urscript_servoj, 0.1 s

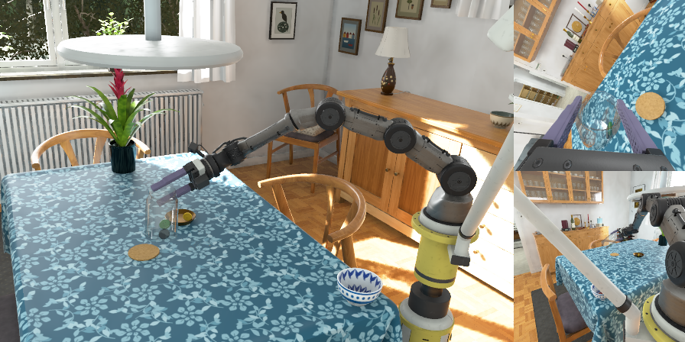R joints -5 60 9 56 -80 -36 -56, 756 205 191, 67 64 -37, 8 -56 -82, 65. Camera 221 1276 722, 23 -91 -36, -96 -26 5
servoj([-0.0870, 1.0406, 0.1502, 0.9786, -1.4003, -0.6311, -0.9825])
rq_move(46)

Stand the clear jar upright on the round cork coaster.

servoj([-0.1049, 1.0711, 0.0494, 0.9637, -1.7627, -0.5621, -0.7605])
rq_move(74)
